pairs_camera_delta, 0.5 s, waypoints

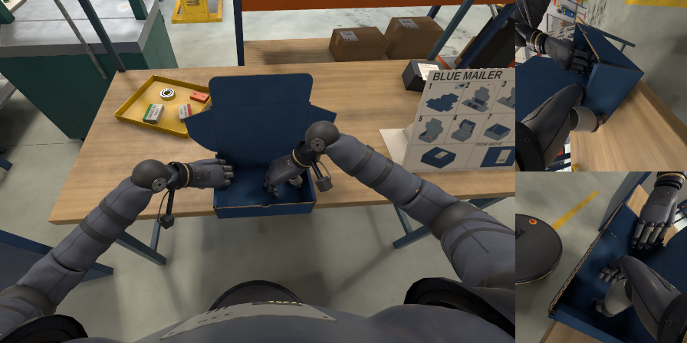R 82 58 660, 21 52 83, -98 18 13, 44, tips 15 17 124, 21 76 125, 4 76 125, -12 77 121, -27 80 109. L -125 24 671, -3 2 100, -100 5 -3, 17, tips 16 -47 122, 21 -81 127, 3 -78 127, -12 -81 122, -27 -79 109. Base. Head -5 57. Camera 1429, 0 -54 -84

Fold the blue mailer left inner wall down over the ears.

R: position x=+3 y=+4 z=+8 rotation rx=+0.2 ry=+0.9 rz=-0.5 grip=+6 thumb thumb_x=+0 thumb_y=+0 thumb_z=+0 index index_x=+0 index_y=+14 index_z=+0 middle middle_x=+0 middle_y=+0 middle_z=+0 ring ring_x=+0 ring_y=+0 ring_z=+0 little little_x=+0 little_y=+0 little_z=+0 | L: position x=+2 y=-1 z=+1 rotation rx=-0.3 ry=-0.2 rz=-0.1 grip=-17 thumb thumb_x=+4 thumb_y=-23 thumb_z=-14 index index_x=-1 index_y=+27 index_z=-7 middle middle_x=+1 middle_y=+14 middle_z=-5 ring ring_x=+0 ring_y=+13 ring_z=+0 little little_x=+0 little_y=+10 little_z=+0 | base forward=+0 left=+0 turn_left=+0.0 | head pan=+0.7 tilt=+0.2
